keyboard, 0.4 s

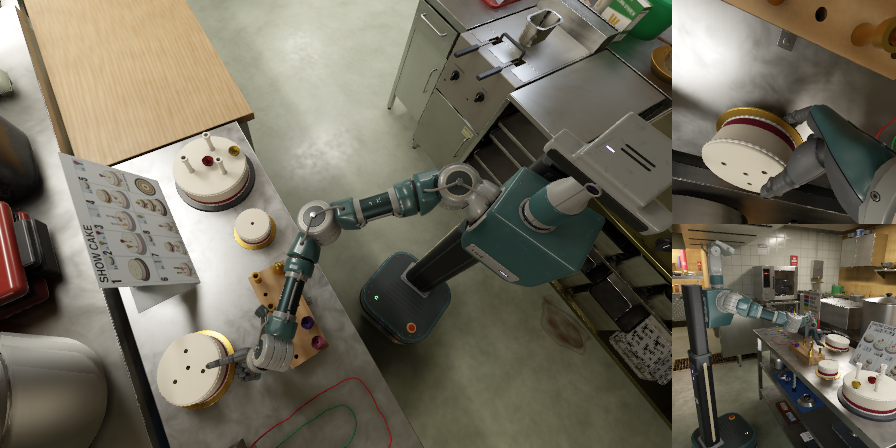R -222 922 -10, -91 35 -22, 35 93 3, 96, tips 15 -10 124, 24 105 125, 6 104 125, -10 41 66, -21 39 59. Base. Camera 1822, 7 91 40, 100 -8 0

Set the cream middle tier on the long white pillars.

> x8 thumb 0 9 1 index 0 2 -1 middle 0 -7 0
